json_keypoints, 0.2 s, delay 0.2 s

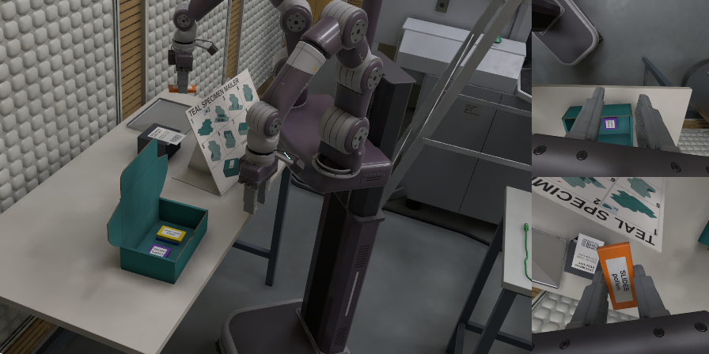R 365 -302 321, 0 -2 -100, 15 99 -2, 33. L 328 308 312, -1 0 -100, 76 65 -1, 40. Base. Camera 757 1329 1125, -33 -76 -55, -94 33 11
{"right": {"points": [365.6, -300.3, 441.5, 361.2, -328.7, 322.0, 369.3, -276.0, 321.0]}, "left": {"points": [329.3, 307.9, 432.3, 350.5, 327.4, 312.1, 305.0, 288.4, 312.7]}, "base": [0.0, 0.0, 0.000]}

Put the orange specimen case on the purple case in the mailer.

{"right": {"points": [371.5, -167.7, 439.3, 361.8, -191.7, 319.4, 381.8, -144.5, 319.3]}, "left": {"points": [329.1, 308.1, 432.3, 350.4, 327.5, 312.0, 304.9, 288.6, 312.6]}, "base": [0.0, 0.2, 0.000]}
